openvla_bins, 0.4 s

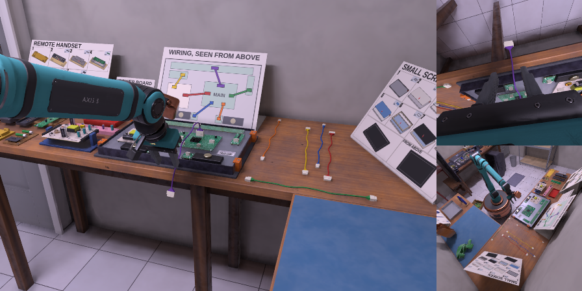R -142 43 1006, 14 62 77, -95 -13 28, 43. Base. Camera 1347, -1 -90 -44

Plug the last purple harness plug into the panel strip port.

121 166 146 175 161 122 100 128 128 128
